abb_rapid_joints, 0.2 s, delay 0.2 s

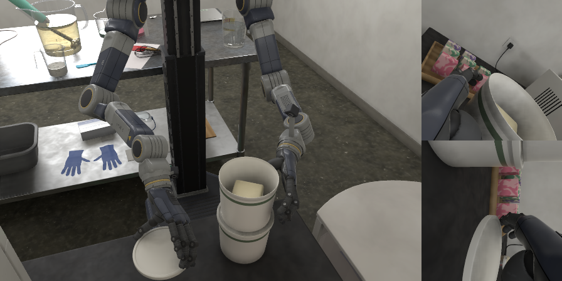R joints 32 49 -60 61 17 -37 -28, 724 -254 80, 50 -50 -71, 73 68 4, 96, tips 15 -26 115, 21 121 115, 4 118 117, -13 115 117, -28 111 98. L joints 3 43 -22 53 81 -32 15, 706 -34 191, 15 -97 -21, -99 -16 0, 96, tips 15 36 106, 21 -130 107, 4 -130 108, -13 -131 105, -30 -124 85. Torso joints 648. Camera 1203 -289 750, -76 23 -61, 30 96 0
T_ROB_R: MoveAbsJ [31.5,49.3,-60.2,61.2,16.7,-37.3,-27.9], vmax, fine, tool0;
T_ROB_R: g_MoveTo 96.0;
T_ROB_R: Set_thumb [15.1,-26.2,115.1];
T_ROB_R: Set_index [21.3,121.0,115.1];
T_ROB_R: Set_middle [3.7,117.7,117.5];
T_ROB_R: Set_ring [-12.5,114.6,117.4];
T_ROB_R: Set_little [-27.9,111.0,97.6];
T_ROB_L: MoveAbsJ [3.5,42.9,-22.1,52.6,80.9,-32.0,14.9], vmax, fine, tool0;
T_ROB_L: g_MoveTo 96.0;
T_ROB_L: Set_thumb [15.0,35.9,106.4];
T_ROB_L: Set_index [21.0,-130.0,107.0];
T_ROB_L: Set_middle [3.8,-130.5,108.1];
T_ROB_L: Set_ring [-12.7,-130.5,104.7];
T_ROB_L: Set_little [-30.4,-123.7,85.1];
Set_torso [647.9];

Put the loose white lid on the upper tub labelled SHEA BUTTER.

T_ROB_R: MoveAbsJ [34.1,55.4,-60.5,67.8,25.6,-45.1,-32.5], vmax, fine, tool0;
T_ROB_R: Set_thumb [15.3,-25.1,115.2];
T_ROB_R: Set_index [20.0,112.3,119.0];
T_ROB_R: Set_middle [3.7,118.0,116.7];
T_ROB_R: Set_ring [-12.6,114.6,117.5];
T_ROB_R: Set_little [-27.9,111.0,97.8];
T_ROB_L: MoveAbsJ [2.7,43.1,-22.0,52.0,81.1,-31.2,14.6], vmax, fine, tool0;
T_ROB_L: Set_thumb [15.0,29.7,112.3];
T_ROB_L: Set_index [21.0,-121.7,113.4];
T_ROB_L: Set_middle [3.8,-123.2,114.4];
T_ROB_L: Set_ring [-12.7,-123.2,110.5];
T_ROB_L: Set_little [-29.4,-119.7,90.1];
